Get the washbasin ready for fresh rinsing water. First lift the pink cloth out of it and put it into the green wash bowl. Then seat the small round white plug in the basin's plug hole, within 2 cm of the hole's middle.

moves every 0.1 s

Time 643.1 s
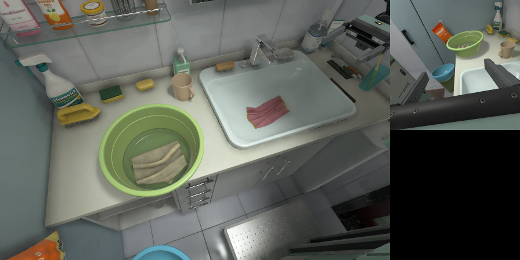C557 R603584380413526458459507591110e669497360

R499499499
R496505503500503496500
R491514509499507489500
R488520512498509484500
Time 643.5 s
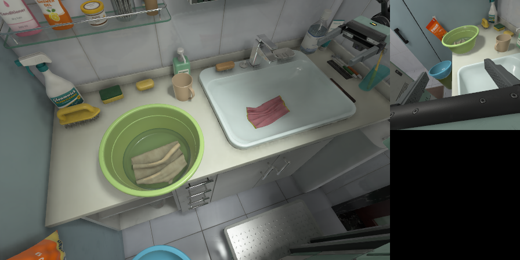C557 R601588383414535463465512593110e667496360

R488522513498510483500
R489522513499510483500
R490523512499511482500
R490524511499511482500
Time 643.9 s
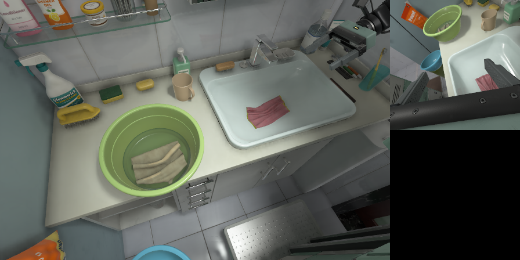C557 R596598388420555475484521596110e660494360

R491524511499510483500
R493525511499510483500
R494525510499510483500
R494525509499511483500
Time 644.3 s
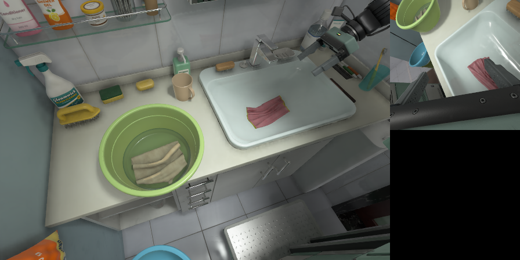C557 R594609393433572484503525597110e652494361

R495525508499511483500
R496526507498511482500
R497526506498510483500
R496528506499511485500
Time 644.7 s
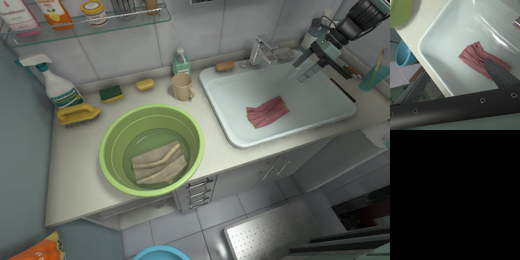C557 R592620396450586491524524594110e641495362

R496530507501514489500
R496533508503517492500
R497535507503519494500
R499536505503519494500
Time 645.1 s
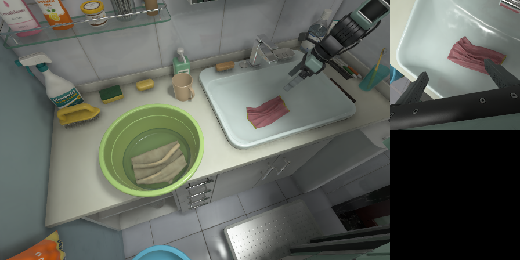C557 R590635400459591504549518585110e636502369

R501536503503518494500e542538536
R502535502503518494500e559552541
R502533504504519495500
R503534503504519495500
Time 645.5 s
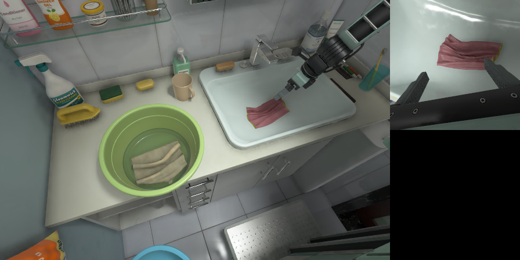C557 R591650401470594517571510570110e655521384

R504535502504519495500
R505534500504518495500
R505533498503518495500
R504525498503514496500
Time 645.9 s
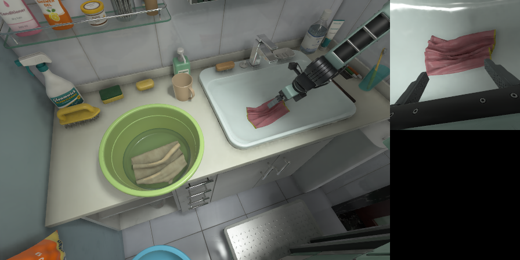C557 R593664401483595527587502549110e658542393

R502512499
R501502499
hold
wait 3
R500499498
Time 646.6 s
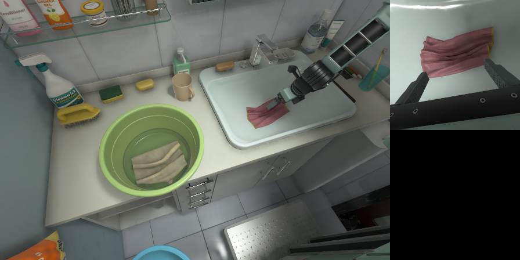C557 R594666401485594529588500547110e657546394

R499498498
hold
hold
hold
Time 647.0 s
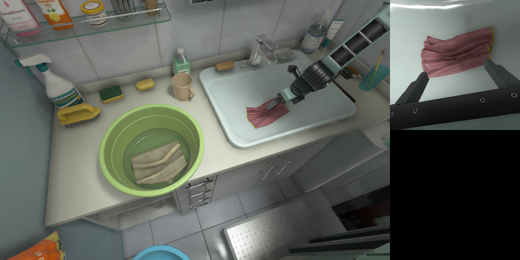C557 R594666401485594529588500547110e657546394

R499510501500500500460
R497521504500500500460
R495532506500500500460
R494537508500500500473
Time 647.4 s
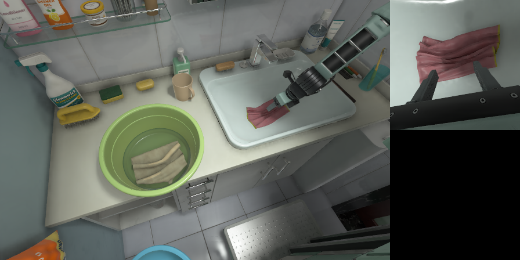C557 R592676403485595529588500547070e656553396

R494538508
R495532507
R496524505500500500500
R497518504
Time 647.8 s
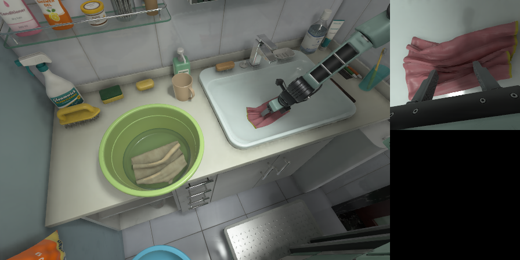C557 R590689406485595528588500547069e653566398

R497514504
R498512503
R499507502
R500503500
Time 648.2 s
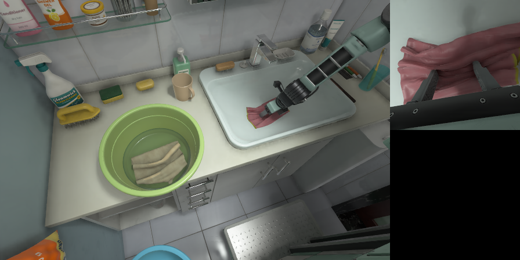C557 R589692407484595528588501547069e652570398

hold
hold
R500503500501500499493
hold
hold
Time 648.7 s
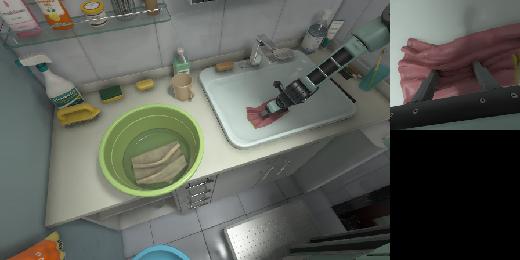C557 R589692407484595528588501548069e652570398

R500503500500501499504
hold
R500503500501500499493
R500503500501500499500
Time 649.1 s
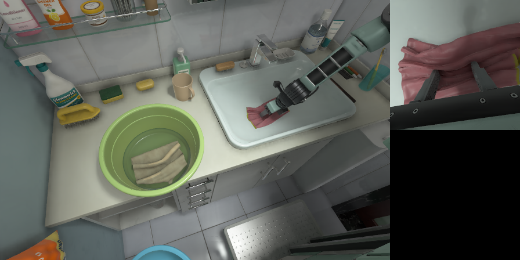C557 R589692408484595528588501548062e652570398

hold
R500503500501501499504
R501502500501501498493
hold
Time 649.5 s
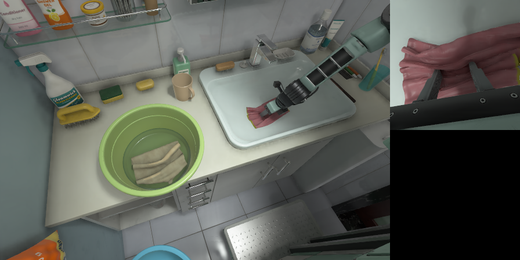C557 R589692407484595528588501547055e652570398

hold
R501503500500500499504
hold
R501502500501500499493
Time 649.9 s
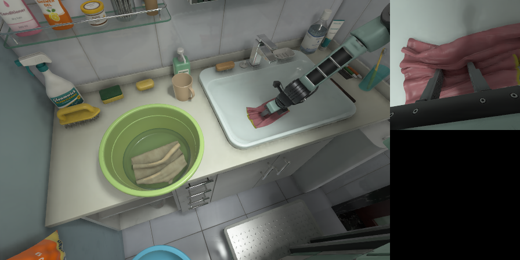C557 R589692408484595528588501547050e651570398

hold
R500502499501500499493
hold
R500502499500501499504
